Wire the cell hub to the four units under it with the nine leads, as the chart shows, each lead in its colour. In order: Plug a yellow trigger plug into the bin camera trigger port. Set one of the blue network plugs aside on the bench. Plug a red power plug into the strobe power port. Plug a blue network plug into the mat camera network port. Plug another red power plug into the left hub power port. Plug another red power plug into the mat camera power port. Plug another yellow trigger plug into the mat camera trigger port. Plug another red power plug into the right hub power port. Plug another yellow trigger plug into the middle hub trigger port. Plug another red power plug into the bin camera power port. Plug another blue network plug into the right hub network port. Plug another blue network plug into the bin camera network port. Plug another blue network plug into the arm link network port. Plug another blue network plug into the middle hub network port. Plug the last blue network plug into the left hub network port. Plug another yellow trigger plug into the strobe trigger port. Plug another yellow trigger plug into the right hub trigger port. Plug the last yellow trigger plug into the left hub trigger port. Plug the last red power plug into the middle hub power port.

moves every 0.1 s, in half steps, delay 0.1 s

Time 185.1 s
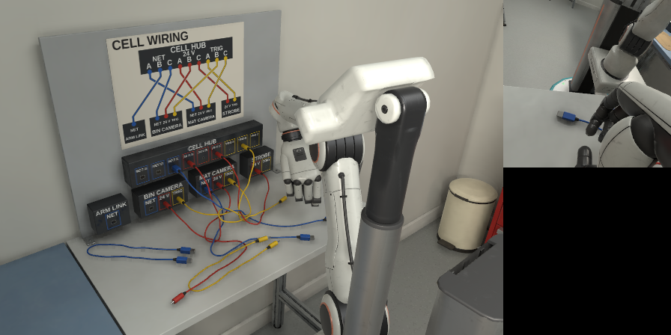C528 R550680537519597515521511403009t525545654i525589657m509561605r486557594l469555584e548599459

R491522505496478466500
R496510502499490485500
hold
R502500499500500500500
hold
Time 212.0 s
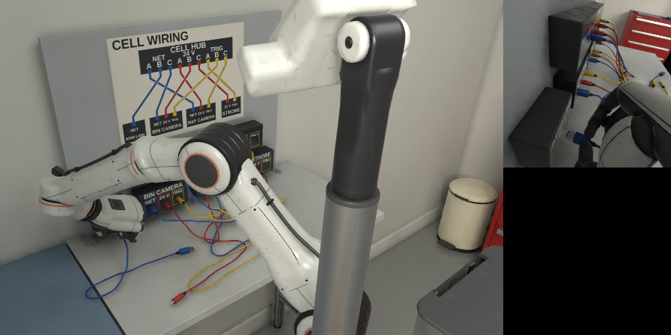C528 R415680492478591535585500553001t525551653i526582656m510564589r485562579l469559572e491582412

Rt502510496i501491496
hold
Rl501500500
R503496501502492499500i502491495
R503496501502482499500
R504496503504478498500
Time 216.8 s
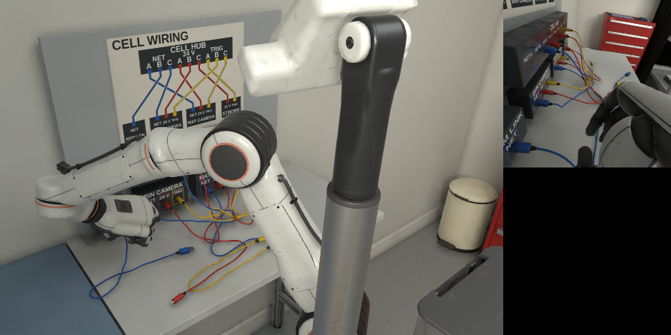C528 R430669473486590541593499536009t524546655i525588657m509562601r486558589l469556579e501574404

R577498404497564499500m500500503r500500503l501499504
R577498422496562497500r500500503
R582496449496562497500m500500503r500500503l501501502
R588494500497564499500
R586494550497564499500
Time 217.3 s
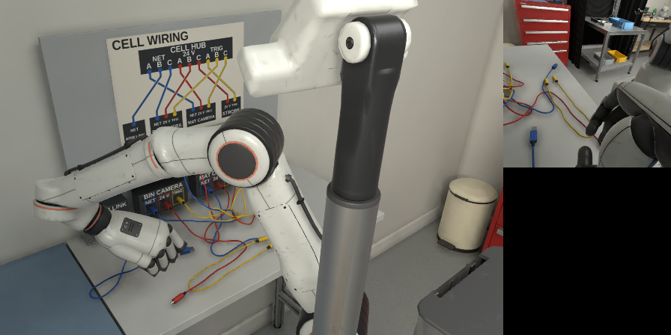C528 R452668454508590542598500480009t524546655i525589657m509562605r486557593l470555584e504572402

R556496582497564499500
R511498587499560498500
R474506585501556497500
R452516581502550499500
R454546564502538499500
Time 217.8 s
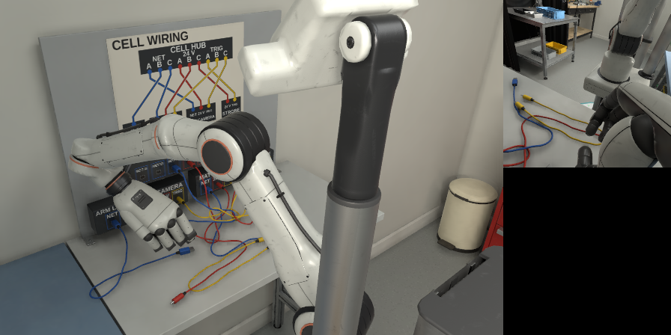C528 R457669476531591529569499428009t524546655i525589657m509562605r486557594l470555585e494585424

R479590533502518499500
R495590512503504501500
R500548500
hold
R502496499
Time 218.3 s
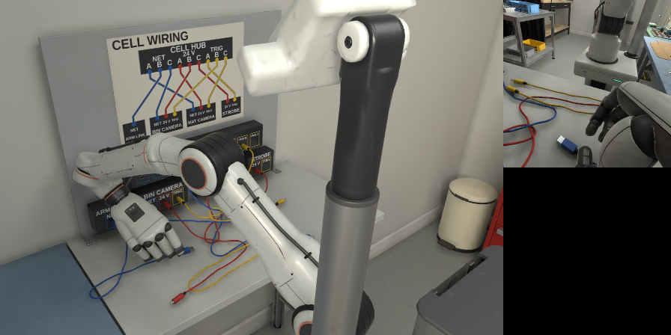C528 R454684480534590526563499422009t524546655i525589657m509562605r486557594l470555585e487594430

R501498502
R511508508
R526522520
R530532523
R522532516
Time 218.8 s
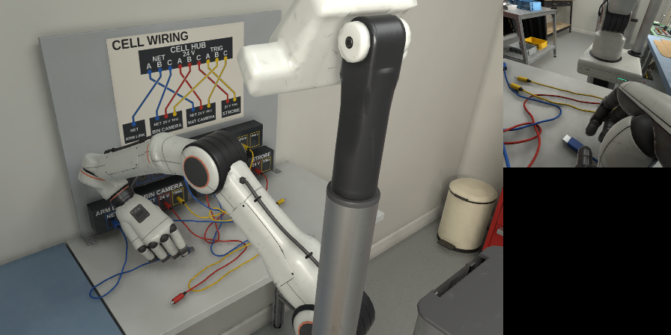C528 R457687483533590527563500422009t524546655i525589657m509562605r486557594l470555585e488594431

R510524506
R504518500
R502512499
hold
hold
Rt500501500i500497500
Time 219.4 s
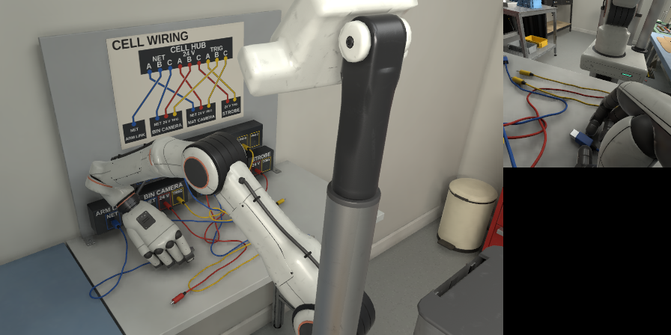C528 R458692484533590527563500422008t525546654i525588656m509562605r486557594l470555585e488595433

Rt499504500i500495500
hold
Rt499503501i500496501
Rt500498500i500500501
Rt500501499i501497498m500500499r500500499l500500499
